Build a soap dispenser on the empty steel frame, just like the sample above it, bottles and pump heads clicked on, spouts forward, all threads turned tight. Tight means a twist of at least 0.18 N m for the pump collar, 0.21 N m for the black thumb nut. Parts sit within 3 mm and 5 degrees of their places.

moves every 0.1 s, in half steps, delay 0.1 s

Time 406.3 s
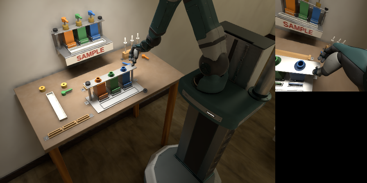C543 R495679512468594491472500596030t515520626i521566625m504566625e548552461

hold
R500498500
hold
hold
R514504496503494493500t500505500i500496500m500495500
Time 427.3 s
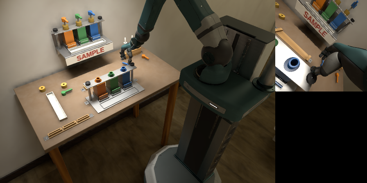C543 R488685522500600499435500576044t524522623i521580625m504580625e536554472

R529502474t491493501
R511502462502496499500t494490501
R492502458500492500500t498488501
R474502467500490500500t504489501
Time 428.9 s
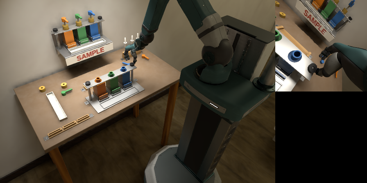C543 R493685518500600500435500576045t506521623i521580625m504580625e538552472

R461502480500490500500t508491501
R461500501t512498502
R470498524t511505501
R489498538500504500500t507509501
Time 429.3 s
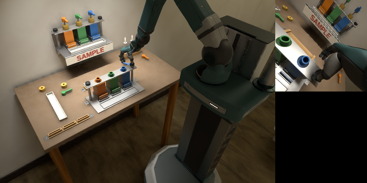C543 R486686515500600500431500572064t513501624i521580625m504580625e535553470

R507498541501508502500t502512501
R526500533501508502500t496514500
R536500520500508500500t490512500
R539502501t481508500
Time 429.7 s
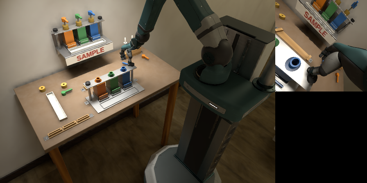C543 R488685522500600500435500576049t532517624i521580625m504580625e536554472

R533504477t485497500
R510502460502494499500t489492500
R488502455502490499500t495490501
R473502465500490500500t500490501
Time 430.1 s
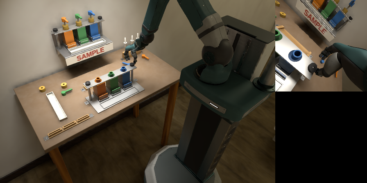C543 R493685518500600500434500575045t508520623i521580625m504580625e538552472

R463500479500492500500t506493501
R460500500t510499501
R465500523t511505501
R485500540501504502500t508510501
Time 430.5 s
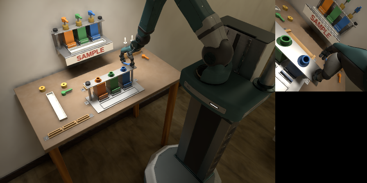C543 R486686514501600500431501572062t512503624i521580625m504580625e535553470

R505498544501506502500t503512500
R508500528500504500500t497512500
R503500512t490509500
Rt491503500
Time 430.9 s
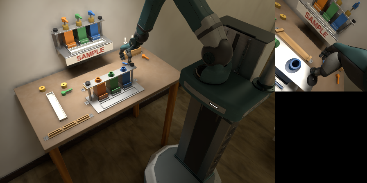C543 R486685521500600500433501574048t523517624i521580625m504580625e535554472

Rt493500500
Rt497497500
Rt498496500
R511500502501502502500t499495500
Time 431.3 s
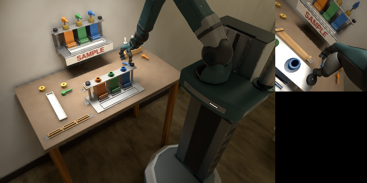C543 R486686521500600500433500574047t515518624i521580625m504580625e535555472

R529500508500506500500t499494500
R540500500500506500500t499493500
R539502482500504500500t498490501
R522502467500500500500
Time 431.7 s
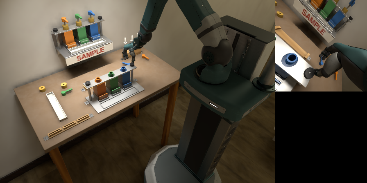C543 R492685522500600500436500576047t513518624i521580625m504580625e537554473

R500500460500494500500t502493500
R482500464500492500500
R466500477500490500500t504499500
R461500494t503502500
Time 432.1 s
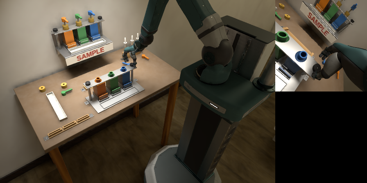C543 R491685514500600500432500574058t514508624i521580625m504580625e537552470

R464500514t502504500
R479500530t501505500
R497498540500504500500t499507500
R518500536500508500500t496506500
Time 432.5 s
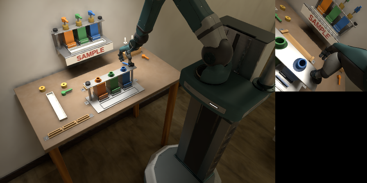C543 R485685518500600500431500573057t521509624i521580625m504580625e534554471

R536500527500510500500t492507500
R541500509t487506500
R541500490502502499500
R528506466500496500500t483492501
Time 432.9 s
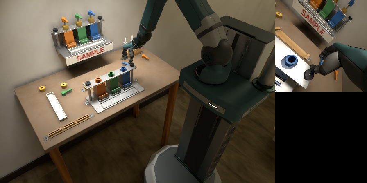C543 R491685523500600500436500577040t526526623i521580625m504580625e538553473

R502504451502492499500t485488501
R492502450504484495500t490489500
R503500456508476490500t498489501
R511498469513470487500t502494500
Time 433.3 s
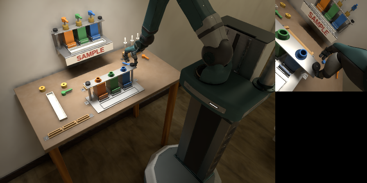C543 R493686514502600502430500572052t505514624i521580625m504580625e537551470

R505498482516468488500t508500501
R500502493517470486500t509503501
R500502496519470488500
R500502496519470488500t503502500
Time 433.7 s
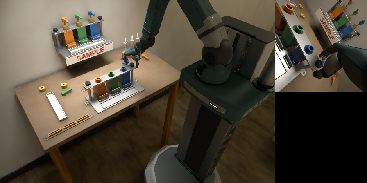C543 R495685511510598516416500554053t513512625i521580625m504580625e537550468

R500500496520470490500
R500502496516478492500
hold
R499500498502498499500
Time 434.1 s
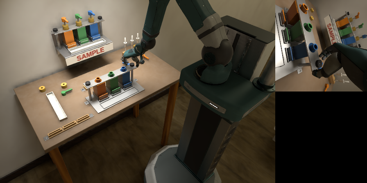C543 R495686511512595530407500537052t515513625i521580625m504580625e536551468

hold
hold
Rt500505500i500495501m500495500
hold
Ri499500500m500495500
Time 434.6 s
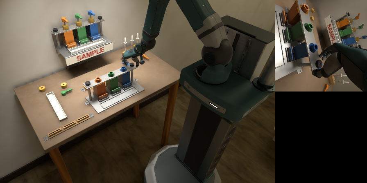C543 R495685511512594530407500537048t515515625i521579626m504578625e536551468

Rt500504500i500501500m500495500
Rt500504500m500495500
Rt500504500i500501500m500495500
Rt500504500m500495500
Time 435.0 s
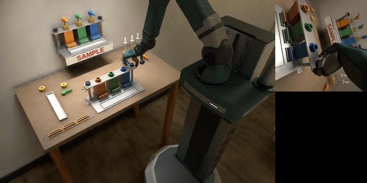C543 R495685511512595530407500537040t515520625i521580626m504571625e536551468

Rt500505500m500495500
Rt500505500m500495500
Rt500505500m500495500
Rt500505500m500495500
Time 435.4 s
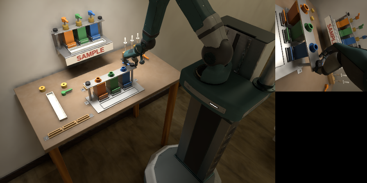C543 R495685511512595530407500537032t515526625i521580626m504565625e536551468

Rt500505500m500494500
Rt500505499i500496500m500498499
Rt501515495i500489498m500495497
Rt502524491i500484497m500492495
Rt502525491i500483497m500491496
R500498500495508503500t502525491i500482497
R499498503482524509500
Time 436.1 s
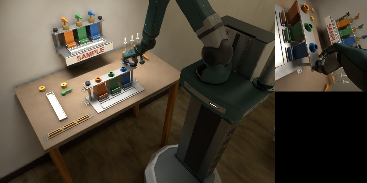C543 R495685511512595530407500537027t516529624i521579625m504563625e536551468

R499498506475536513500m501491496
R502498506474540514500
R502498506476540515500
R499498506479540518500t504525491m500486495
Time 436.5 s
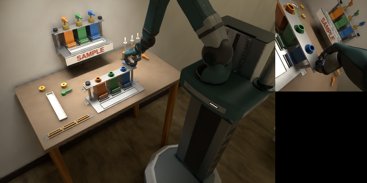C543 R495685511509599513418500558020t514530624i521566624m504564625e537550468

R500496504480540520500
R502498506481542522500
R503498505483540522500t509525491m501488496
R503498505485540524500
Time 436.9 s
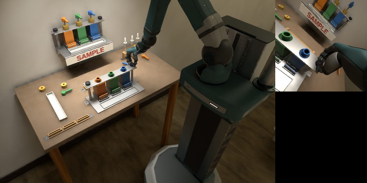C543 R495685511495600496439500580018t510531624i521565624m503563625e538550470

R503500505486540526500t512524491
R505500504488540529500
R504500502492530524500
R501502502496516512500t515524491m500487495
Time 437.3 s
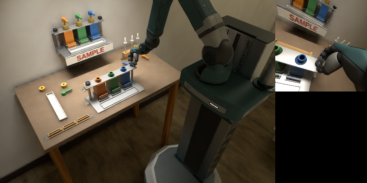C543 R495685511474596491465500594018t508531623i521565624m504564626e539551471

hold
Rt517525491i499495498
hold
Rt509513497i499497499m500493498
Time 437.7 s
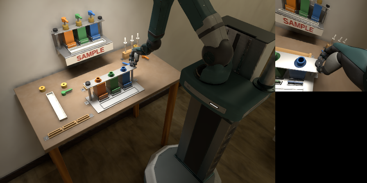C543 R495685511468594491471499596018t507532623i521565624m504564626e539552472

Rt499500500i501500500m500500501
Rt500498500i500502500m500502500
Rt501496500i500504501m500505500
Rt504489500i500511501m500512500
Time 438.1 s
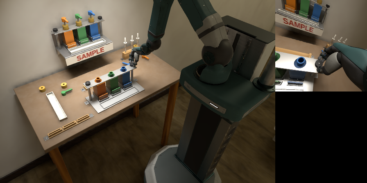C543 R495685512468594491471499596021t506529623i521566624m504564626e539552472

Rt507488500i500509501m500513500
Rt507491501i500504501m500513500
Rt505497501
R497500499504488491500t502501501
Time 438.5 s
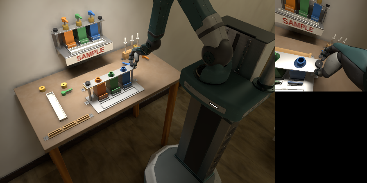C543 R495685512468594491471500596043t512518624i521575625m504577625e539552472

R493498497511464472500t501502500m500497500
R491498496518446462500t501501500m500495500
R491498496524440463500
R492500495526440467500i500501500
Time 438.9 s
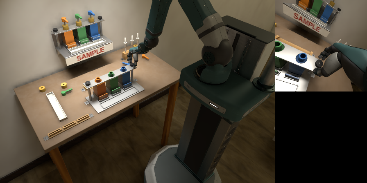C543 R495685511487599493450499587042t515519624i521574625m504577625e538551470

R496500493528440470500
R496500490532440472500
R496502490537440476500
R497502492531454482500
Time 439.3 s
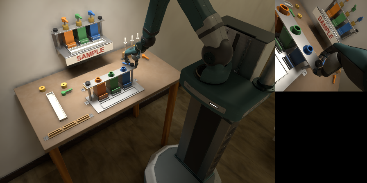C543 R495685511509599514417499556041t515519625i521575625m505575625e537550468

R500502496516478492500
hold
hold
Ri500499500
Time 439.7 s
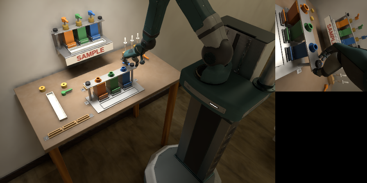C543 R495685511512594531407499537041t515519625i521575625m505575625e536551468

Rt500505500i500495500m500496500
hold
Rt500505500m500495500
Rt500505500i500495500m500496500
Rt500504500i500495500m500496500
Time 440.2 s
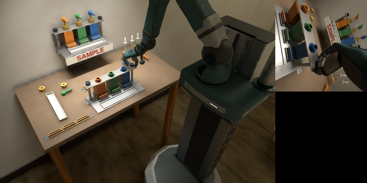C543 R495685511512594531407499537033t515523625i521572625m505571625e536551468

Rt500505500i500495500m500496500
Rt500505500i501494500m500496500
Rt500500499i501494500m500496500
Rt500499499i500494499m500496500
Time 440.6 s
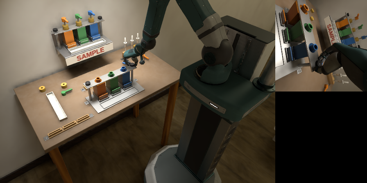C543 R495685511512594531407499537025t515527625i521567626m505566625e536551468

Ri500494499m500495500
Ri500498500m499500500
Rt501511498i500494499m500499499
Rt502521494i499489496m500496497
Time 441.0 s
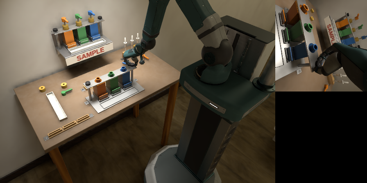C543 R494685511512594531407499537023t515525624i521563625m504563626e536551468

Rt502526492i499484494m500492497
R501502502492508503500i499484494m500492497
R500500504481524507500i500484494m500491497
R503498508474536512500
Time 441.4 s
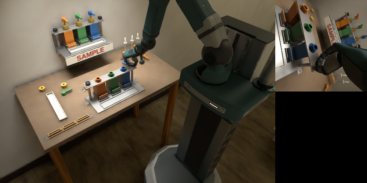C543 R495685510512595529408499539018t515529624i521562625m504563625e536551468

R503498508475540516500t503524492i499484494
R503500508476542518500
R504500507479542518500
R507498507480542520500t508525492i499486495
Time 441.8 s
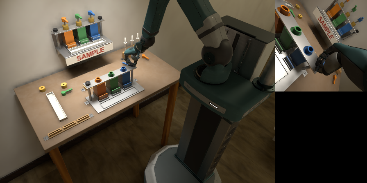C543 R494685511506599508423500563018t511529624i522560625m504563625e537550468

R507500507481542522500
R509500506483542522500
R509500506485540524500t511524492m501490496
R509500506486540526500
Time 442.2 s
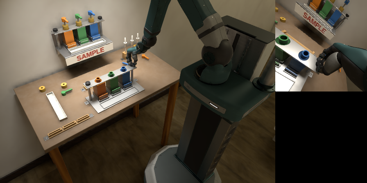C543 R494685511491599494445500584017t509530623i523560625m503564625e538550470

R510500505488540529500t513523492i497486494m501489496
R509500504492532524500
R508500505494518513500
Rt515524491
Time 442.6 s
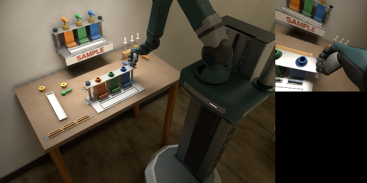C543 R494685511470595491469499595017t509530623i523560625m504564625e538552471

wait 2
R507502503t508513497i499492497m500495498
Rt499500500i500499500m500499500
Rt500498500i500502500m500502500
R506502501t500496500i500504500m500505501
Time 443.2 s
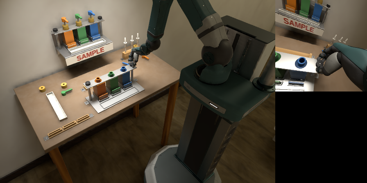C543 R495685512468594491471500596020t508528624i523562626m504564624e538552472

Rt502491500i500512499m500512500
R501498502t504490500i499515499m500515501
R499472506t505494501i499510500m500515501
R494444513501498497500m500504501
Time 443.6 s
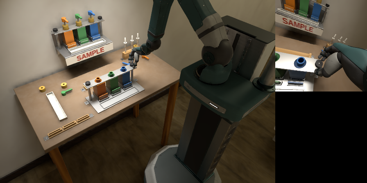C543 R495684512468594491472500596042t511519624i522575625m504576625e539552472

R484438539503494493500t503500500i499499500m500497500
R474448567505492490500
R467466590507490488500t501500500
R467480597507490488500
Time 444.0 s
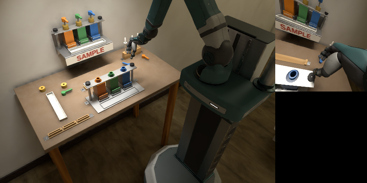C543 R491673522474596492468499595043t515518624i521575625m504576625e543546468

R472486597506490487500
R475484599506490487500
R478486599507490488500
R480488603507490488500
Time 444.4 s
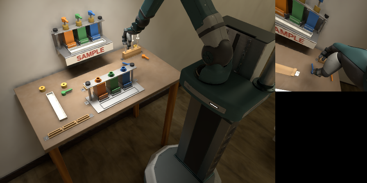C543 R485670543484599494460499592043t515518624i521575625m504576625e542551474

R485486602507490488500
R486486601507490488500
R490488599507490488500
R493490593505492490500
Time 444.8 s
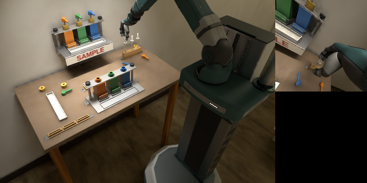C543 R482667565494600497453500588043t515518624i521575625m504576625e541561482

R498492575505494492500
R500494552504496495500
R499502529503496498500
R500510514
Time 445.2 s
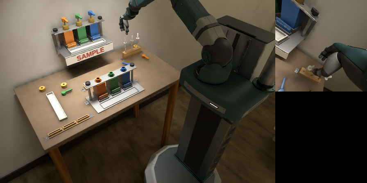C543 R481665580500600499449500586043t515518624i521575625m504576625e540571489

hold
hold
R502500499500500500500
hold
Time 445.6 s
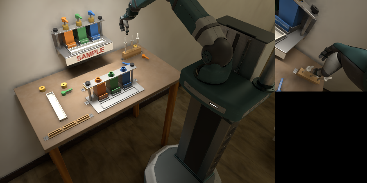C543 R481667581500600500449500586043t515518624i521575625m504576625e539574491

R500502500
R500510500e500510500
R500526500e500526500
R500540500e500538500
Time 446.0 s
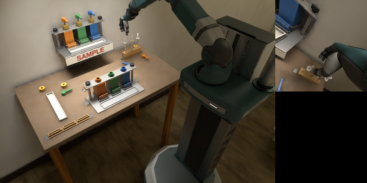C543 R481669581500600500449500586043t515518624i521575625m504576625e539574491

R500546500e498542501
R500544500e500540500
R500534500e502536499
R500518500e502522496
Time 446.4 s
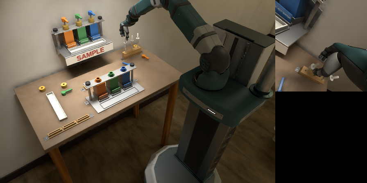C543 R481678581500600500449500586043t515518624i521575625m504576625e539583491

hold
hold
hold
hold
